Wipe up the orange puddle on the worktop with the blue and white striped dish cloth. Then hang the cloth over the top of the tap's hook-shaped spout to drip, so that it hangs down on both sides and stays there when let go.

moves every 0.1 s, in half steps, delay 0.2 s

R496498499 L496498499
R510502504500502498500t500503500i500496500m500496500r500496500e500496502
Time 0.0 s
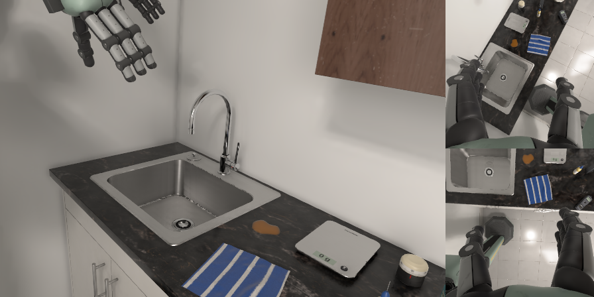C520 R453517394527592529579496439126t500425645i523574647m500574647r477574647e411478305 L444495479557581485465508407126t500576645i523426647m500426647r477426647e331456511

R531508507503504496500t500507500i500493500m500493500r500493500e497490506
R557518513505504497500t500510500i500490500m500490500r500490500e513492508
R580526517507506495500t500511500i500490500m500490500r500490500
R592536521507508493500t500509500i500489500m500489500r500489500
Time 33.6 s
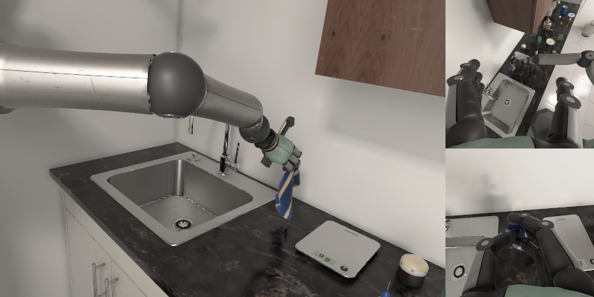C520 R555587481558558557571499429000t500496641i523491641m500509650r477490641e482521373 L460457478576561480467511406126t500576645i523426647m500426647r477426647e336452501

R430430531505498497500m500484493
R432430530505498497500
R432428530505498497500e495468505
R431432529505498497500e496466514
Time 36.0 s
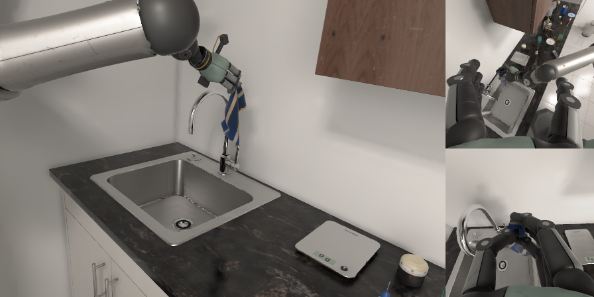C520 R508538501559547566574500433000t500495641i523494643m500509650r477493643e478498379 L460457478576561480467511406126t500576645i523426647m500426647r477426647e336452501

hold
hold
hold
hold
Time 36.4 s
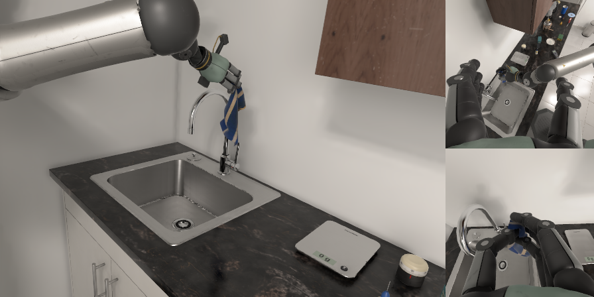C520 R508538501559547566574500433000t500495641i523494643m500509650r477493643e478498379 L460457478576561480467511406126t500576645i523426647m500426647r477426647e336452501

hold
hold
hold
hold
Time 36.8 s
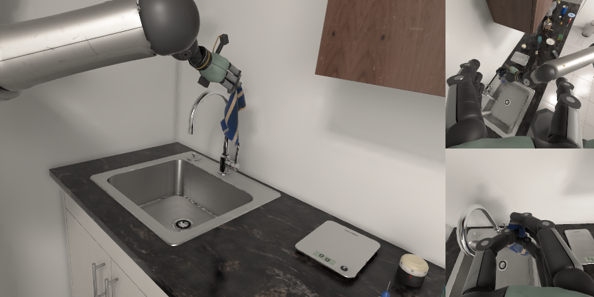C520 R508538501559547566574500433000t500495641i523494643m500509650r477493643e478498379 L460457478576561480467511406126t500576645i523426647m500426647r477426647e336452501

hold
hold
hold
hold
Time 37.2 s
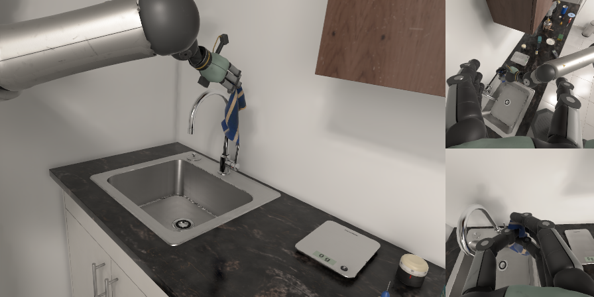C520 R508538501559547566574500433000t500495641i523494643m500509650r477493643e478498379 L460457478576561480467511406126t500576645i523426647m500426647r477426647e336452501

hold
hold
hold
hold
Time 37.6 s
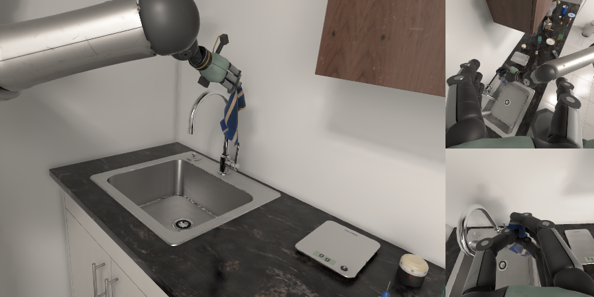C520 R508538501559547566574500433000t500495641i523494643m500509650r477493643e478498379 L460457478576561480467511406126t500576645i523426647m500426647r477426647e336452501

hold
hold
hold
hold
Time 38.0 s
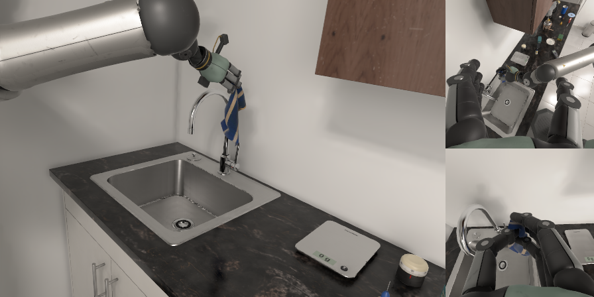C520 R508538501559547566574500433000t500495641i523494643m500509650r477493643e478498379 L460457478576561480467511406126t500576645i523426647m500426647r477426647e336452501

hold
hold
hold
hold
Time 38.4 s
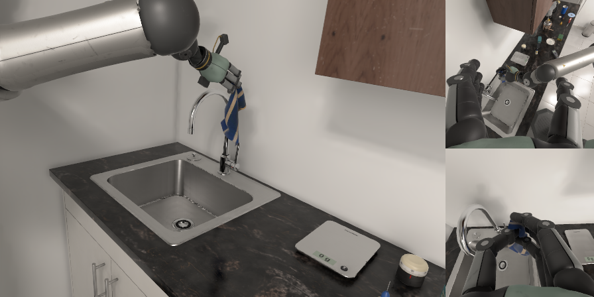C520 R508538501559547566574500433000t500495641i523494643m500509650r477493643e478498379 L460457478576561480467511406126t500576645i523426647m500426647r477426647e336452501

hold
hold
hold
hold
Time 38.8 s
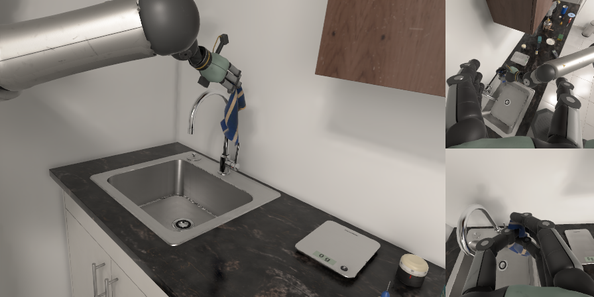C520 R508538501559547566574500433000t500495641i523494643m500509650r477493643e478498379 L460457478576561480467511406126t500576645i523426647m500426647r477426647e336452501

hold
R493496517
R492496535498500502500
R489494555495498503500
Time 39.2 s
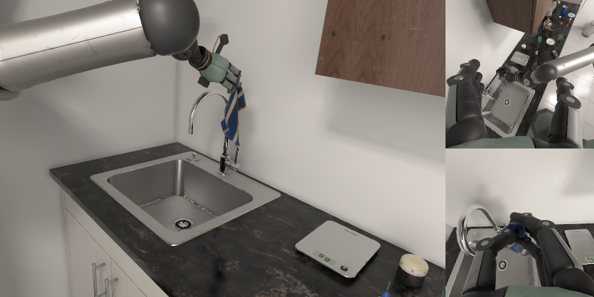C520 R508538502559547566574500433000t500495641i523494643m500509650r477493643e478498379 L460457478576561480467511406126t500576645i523426647m500426647r477426647e336452501

R489494571493498505500
R488494577493498505500
R488494577493498505500
R488494573493498505500
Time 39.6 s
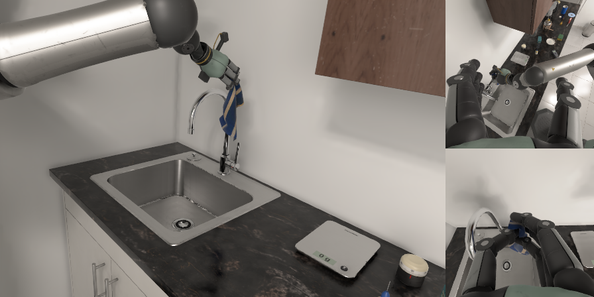C520 R506537517556552564575500434000t500495641i523494643m500509650r477493643e475496396 L460457478576561480467511406126t500576645i523426647m500426647r477426647e336452501

R486492573495498503500
R475488567498500502500
R462484563498500502500
R452484561
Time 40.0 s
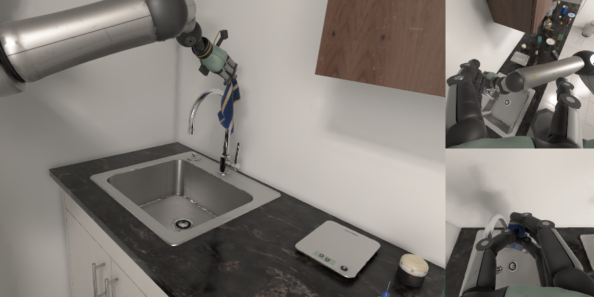C520 R504536532554556563576500435000t500495641i523494644m500509650r477493643e470495409 L460457478576561480467511406126t500576645i523426647m500426647r477426647e336451501

R450484557500500498500
R447490554495500493500
R445496554490500486500
R445508552488500484500
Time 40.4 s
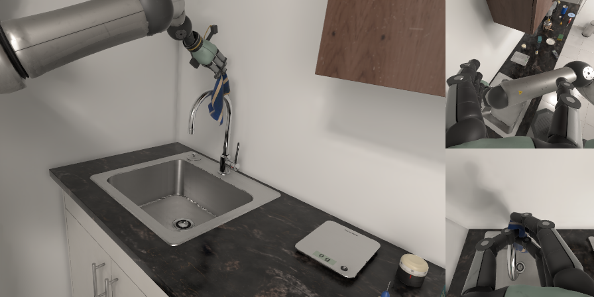C520 R495534545554557562576498435000t500495641i523494644m500509650r477493643e461494424 L459457478577561480467511406126t500576645i523426647m500426647r477426647e336451501

R445520550487500482500
R451536543487500482500
R458550536487500482500
R468560525485498481500
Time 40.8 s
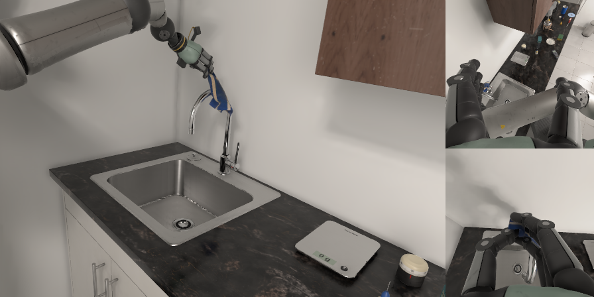C520 R483537557561556556575483436000t500495641i523494644m500509650r477493643e447494440 L459457478577561480467511406126t500576645i523426647m500426647r477426647e336451501

R477564517484498483500
R489560506488500484500
R494554499490500486500
R501544494491500491500
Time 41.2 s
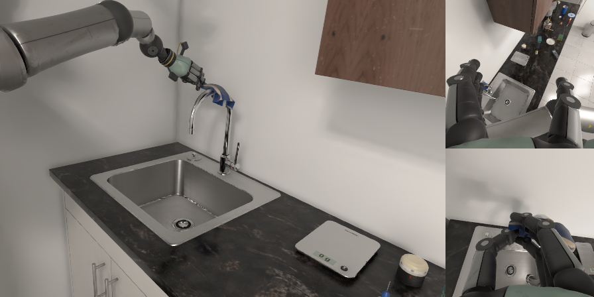C520 R477551563567554550572466440000t500495641i523494644m500509650r477493643e434502451 L459457478577561480467510406126t500576645i523426647m500426647r477426647e336451501

R504534490493500493500
R501518492497500495500
R499504494
hold
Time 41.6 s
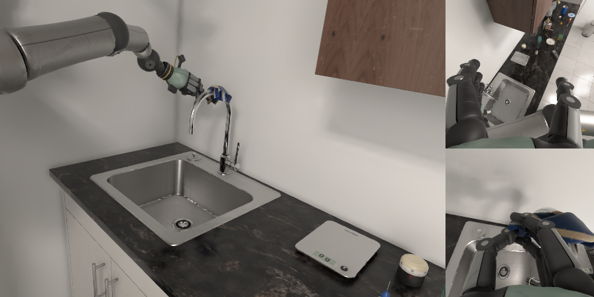C520 R478560562571552547570458442000t500495641i523494644m500509650r477493643e431508454 L459457478577561480467510406126t500576645i523426647m500426647r477426647e336451501

hold
hold
hold
R501498494
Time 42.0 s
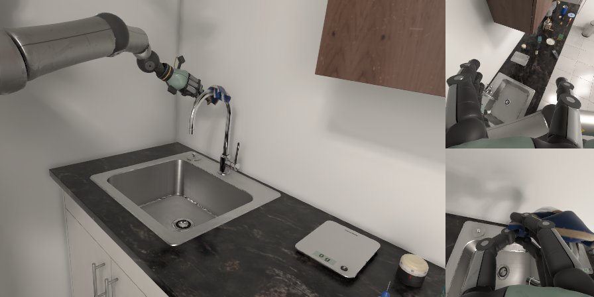C520 R478561562571552547569458442000t500495641i523494644m500509650r477493643e431509454 L459457478577561480467510406126t500576645i523426647m500426647r477426647e336451501

R503498492
hold
hold
hold
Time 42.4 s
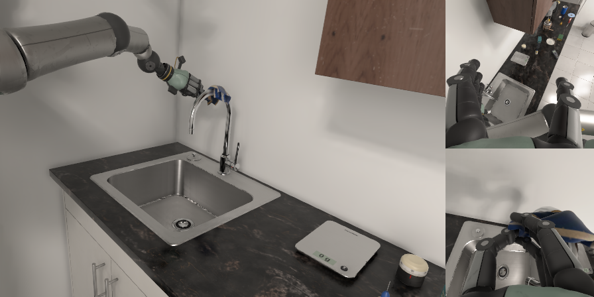C520 R478561562571552547569458442000t500495641i523494644m500509650r477493643e431509454 L459457478577561480467510406126t500576645i523426647m500426647r477426647e336451501

hold
hold
hold
hold
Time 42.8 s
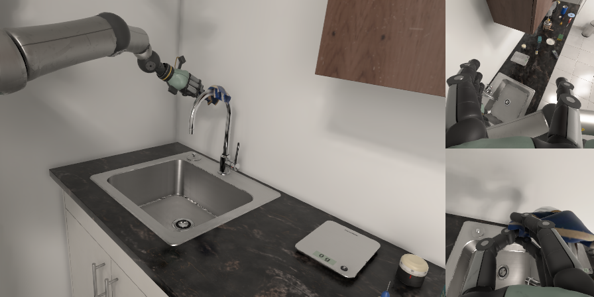C520 R478561562571552547569458442000t500495641i523494644m500509650r477493643e431508454 L459457478577561480467510406126t500576645i523426647m500426647r477426647e336451501

hold
hold
hold
hold
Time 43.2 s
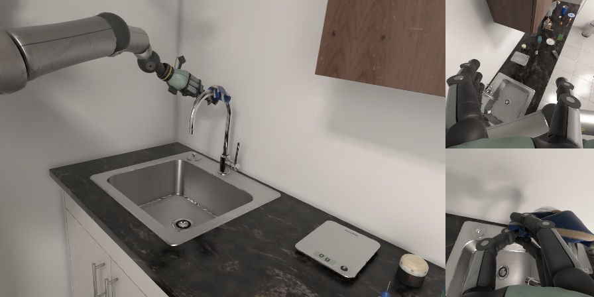C520 R478561562571552547569458442000t500495641i523494644m500509650r477493643e431508454 L459457478577561480467510406126t500576645i523426647m500426647r477426647e336451501

hold
hold
hold
hold
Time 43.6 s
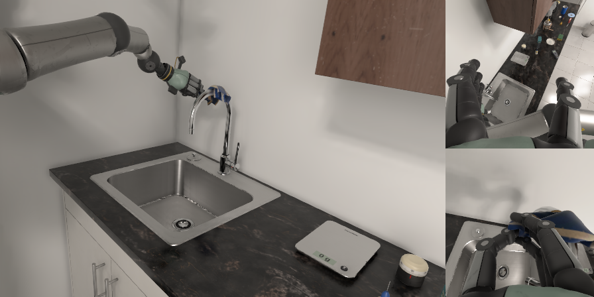C520 R478561562571552547569458442000t500495641i523494644m500509650r477493643e431508454 L459457478577561480467510406126t500576645i523426647m500426647r477426647e336451501

hold
hold
hold
hold
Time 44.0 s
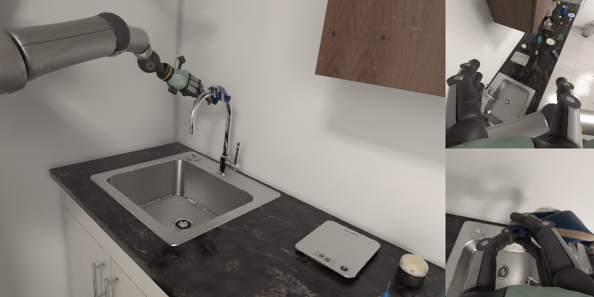C520 R478561562571552547569458442000t500495641i523494644m500509650r477493643e431508454 L459457478577561480467510406126t500576645i523426647m500426647r477426647e336451501

hold
hold
hold
hold
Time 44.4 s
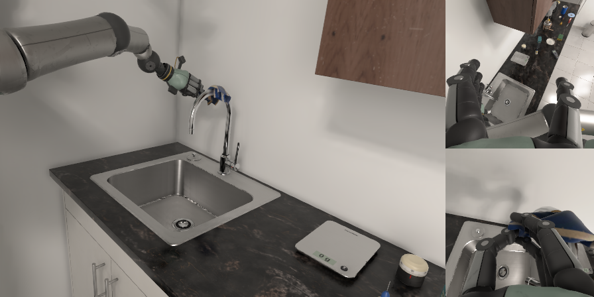C520 R478561562571552547569458442000t500495641i523494644m500509650r477493643e431508454 L459457478577561480467510406126t500576645i523426647m500426647r477426647e336451501

hold
hold
hold
hold
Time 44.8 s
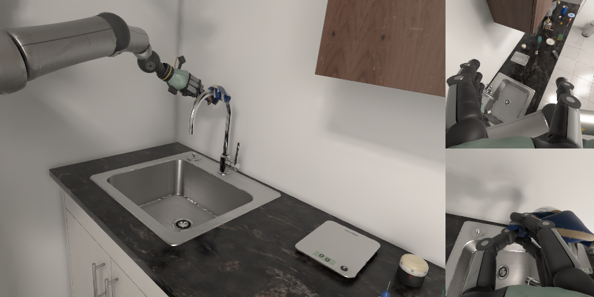C520 R478561562571552547569458442000t500495641i523494644m500509650r477493643e431508454 L459457478577561480467510406126t500576645i523426647m500426647r477426647e336451501

hold
hold
hold
hold
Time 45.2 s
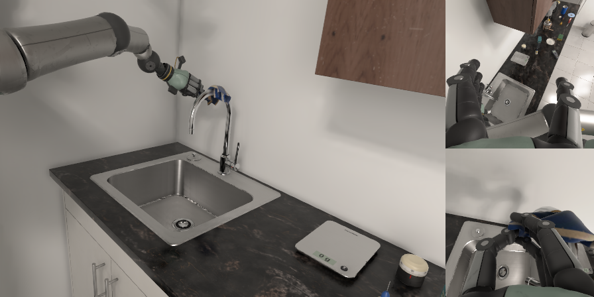C520 R478561562571552547569458442000t500495641i523494644m500509650r477493643e431508454 L459457478577561480467510406126t500576645i523426647m500426647r477426647e336451501

hold
hold
hold
hold
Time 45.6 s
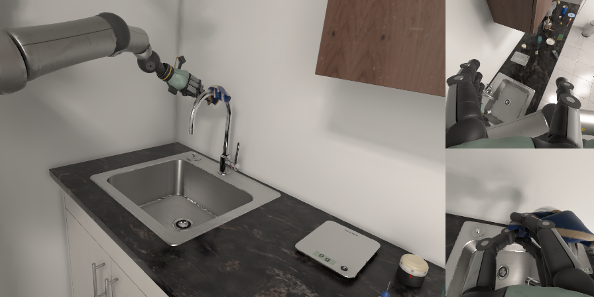C520 R478561562571552547569458442000t500495641i523494644m500509650r477493643e431508454 L459457478577561480467510406126t500576645i523426647m500426647r477426647e336451501

hold
hold
hold
hold
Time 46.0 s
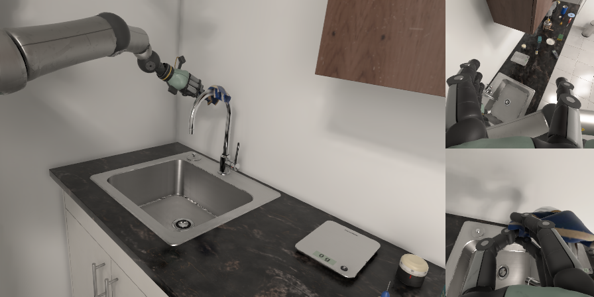C520 R478561562571552547569458442000t500495641i523494644m500509650r477493643e431508454 L459457478577561480467510406126t500576645i523426647m500426647r477426647e336451501

hold
hold
hold
hold
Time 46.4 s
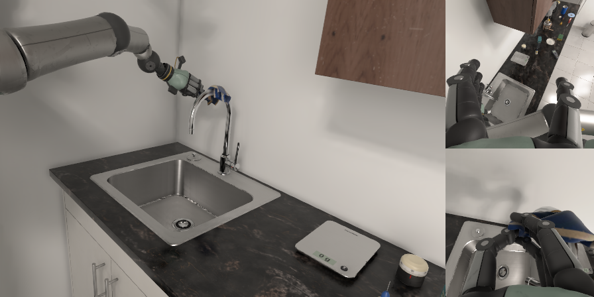C520 R478561562571552547569458442000t500495641i523494644m500509650r477493643e431508454 L459457478577561480467510406126t500576645i523426647m500426647r477426647e336451501

hold
hold
hold
hold
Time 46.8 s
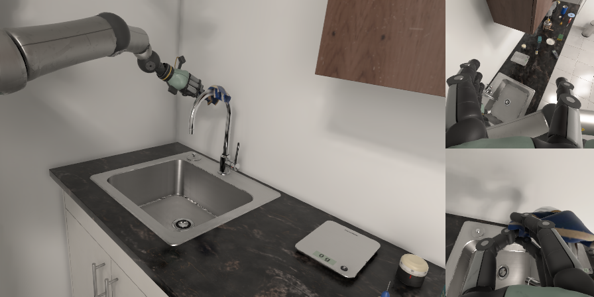C520 R478561562571552547569458442000t500495641i523494644m500509650r477493643e431508454 L459457478577561480467510406126t500576645i523426647m500426647r477426647e336451501

hold
hold
hold
hold
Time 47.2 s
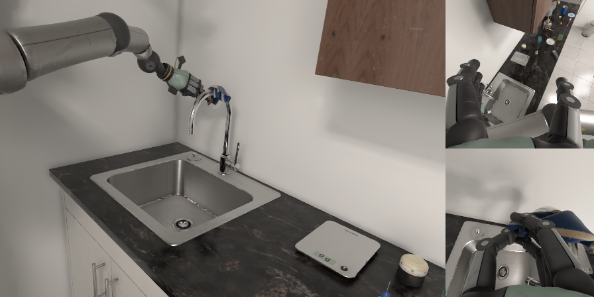C520 R478561562571552547569458442000t500495641i523494644m500509650r477493643e431508454 L459457478577561480467510406126t500576645i523426647m500426647r477426647e336451501

hold
hold
hold
hold
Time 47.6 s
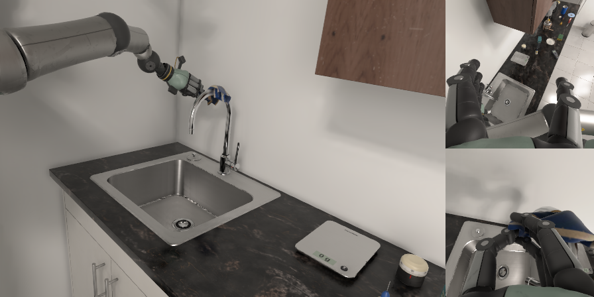C520 R478561562571552547569458442000t500495641i523494644m500509650r477493643e431508454 L459457478577561480467510406126t500576645i523426647m500426647r477426647e336451501

hold
hold
hold
hold
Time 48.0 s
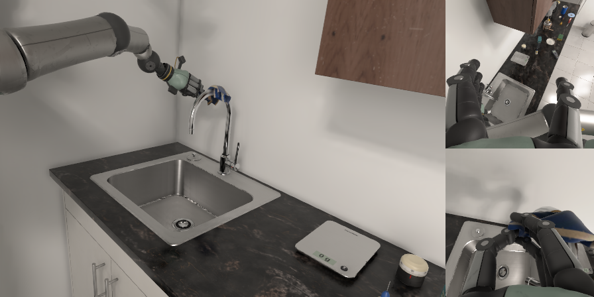C520 R478561562571552547569458442000t500495641i523494644m500509650r477493643e431508454 L459457478577561480467510406126t500576645i523426647m500426647r477426647e336451501

hold
hold
hold
hold
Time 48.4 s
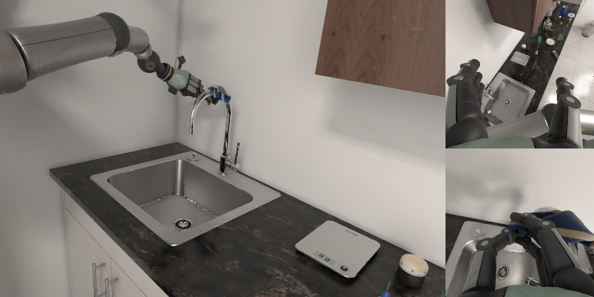C520 R478561562571552547569458442000t500495641i523494644m500509650r477493643e431508454 L459457478577561480467510406126t500576645i523426647m500426647r477426647e336451501

hold
hold
hold
hold
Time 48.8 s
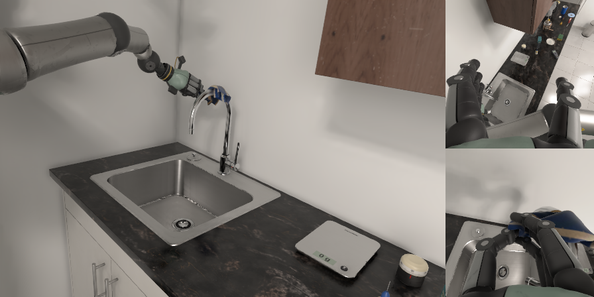C520 R478561562571552547569458442000t500495641i523494644m500509650r477493643e431508454 L459457478577561480467510406126t500576645i523426647m500426647r477426647e336451501

hold
hold
hold
hold
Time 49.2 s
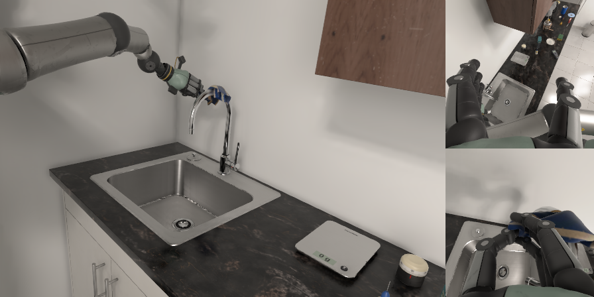C520 R478561562571552547569458442000t500495641i523494644m500509650r477493643e431508454 L459457478577561480467510406126t500576645i523426647m500426647r477426647e336451501

hold
hold
hold
hold
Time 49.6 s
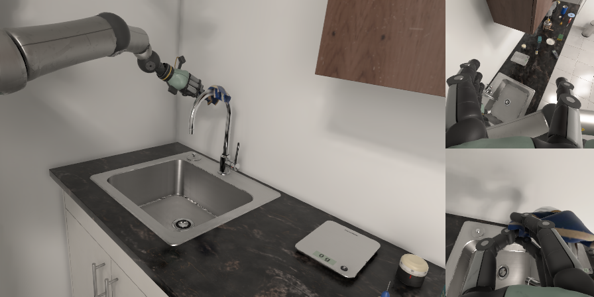C520 R478561562571552547569458442000t500495641i523494644m500509650r477493643e431508454 L459457478577561480467510406126t500576645i523426647m500426647r477426647e336451501

hold
hold
hold
hold
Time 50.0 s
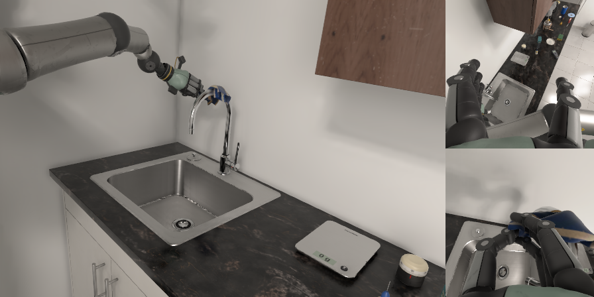C520 R478561562571552547569458442000t500495641i523494644m500509650r477493643e431508454 L459457478577561480467510406126t500576645i523426647m500426647r477426647e336451501

hold
hold
hold
hold
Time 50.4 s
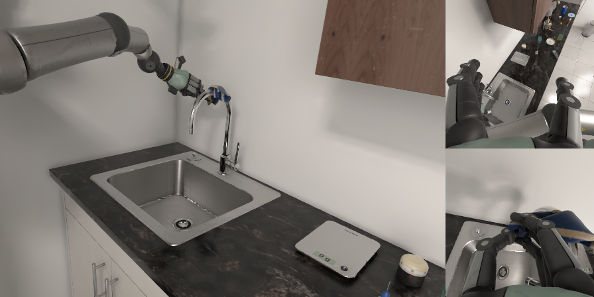C520 R478561562571552547569458442000t500495641i523494644m500509650r477493643e431508454 L459457478577561480467510406126t500576645i523426647m500426647r477426647e336451501

hold
hold
hold
hold
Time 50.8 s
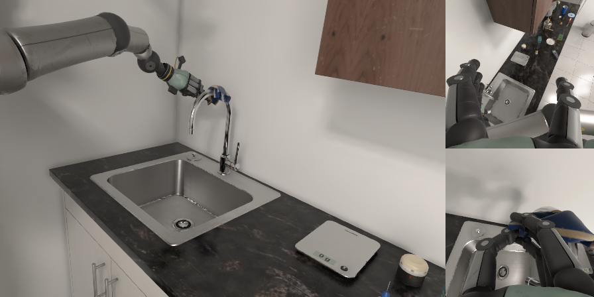C520 R478561562571552547569458442000t500495641i523494644m500509650r477493643e431508454 L459457478577561480467510406126t500576645i523426647m500426647r477426647e336451501

hold
hold
hold
hold
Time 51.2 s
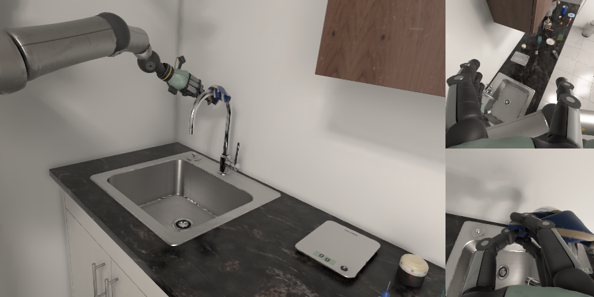C520 R478561562571552547569458442000t500495641i523494644m500509650r477493643e431508454 L459457478577561480467510406126t500576645i523426647m500426647r477426647e336451501

hold
hold
hold
hold
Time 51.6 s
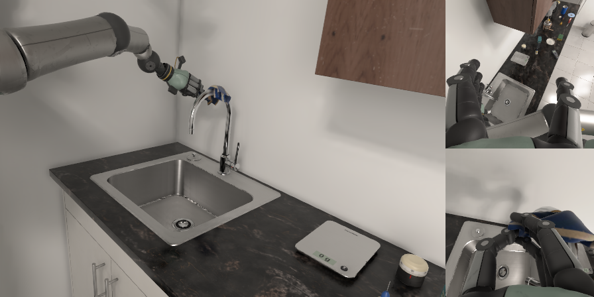C520 R478561562571552547569458442000t500495641i523494644m500509650r477493643e431508454 L459457478577561480467510406126t500576645i523426647m500426647r477426647e336451501

hold
hold
hold
hold
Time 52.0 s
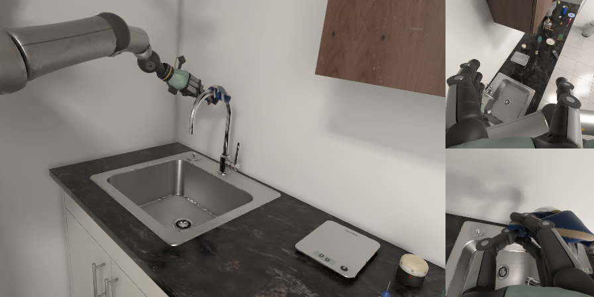C520 R478561562571552547569458442000t500495641i523494644m500509650r477493643e431508454 L459457478577561480467510406126t500576645i523426647m500426647r477426647e336451501

hold
hold
hold
hold
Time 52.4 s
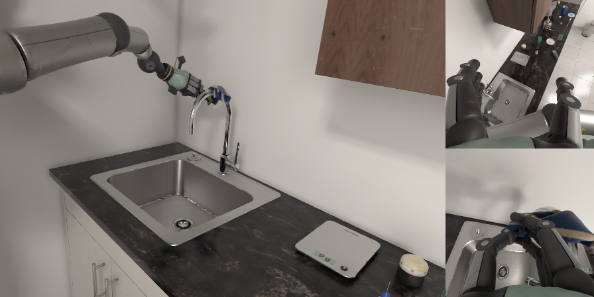C520 R478561562571552547569458442000t500495641i523494644m500509650r477493643e431508454 L459457478577561480467510406126t500576645i523426647m500426647r477426647e336451501

hold
hold
hold
hold
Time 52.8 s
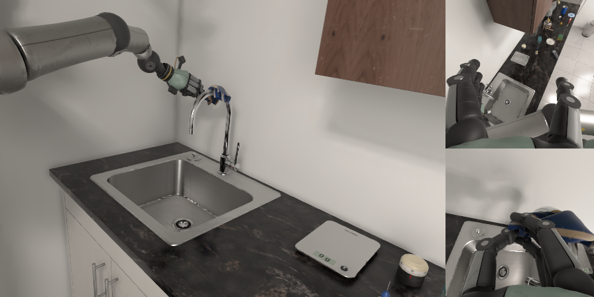C520 R478561562571552547569458442000t500495641i523494644m500509650r477493643e431508454 L459457478577561480467510406126t500576645i523426647m500426647r477426647e336451501

hold
hold
hold
hold
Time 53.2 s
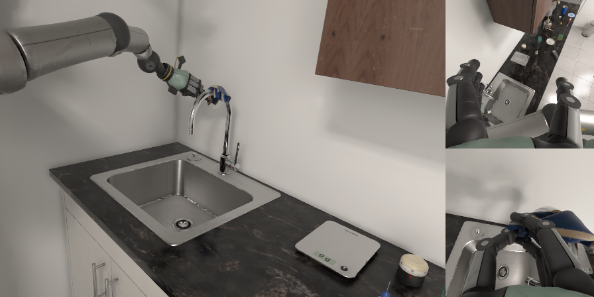C520 R478561562571552547569458442000t500495641i523494644m500509650r477493643e431508454 L459457478577561480467510406126t500576645i523426647m500426647r477426647e336451501

hold
hold
hold
hold
